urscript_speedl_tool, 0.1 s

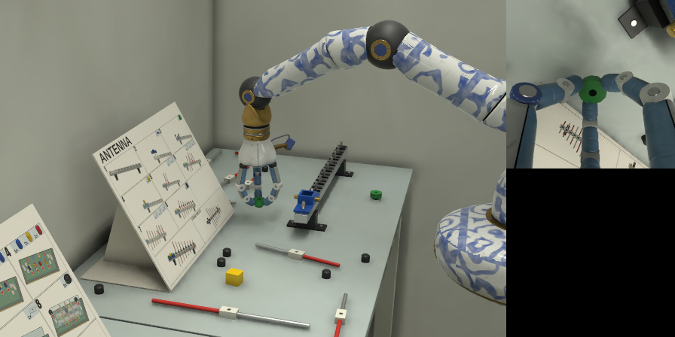R 25 651 1670, 5 100 2, 4 2 -100, 22, tips 0 -17 146, 18 11 146, -17 9 146. Base. Camera 713, 1 33 94, 100 -2 0

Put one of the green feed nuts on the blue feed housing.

speedl(in_tool([0.169, 0.169, -0.137, 0.02, -0.03, -1.49]), a=5)
rq_move(242)
set_thumb([0.000, 0.000, 0.000])
set_index([0.000, 0.000, 0.000])
set_middle([0.000, 0.000, 0.000])
set_base([0.000, 0.000, 0.00])
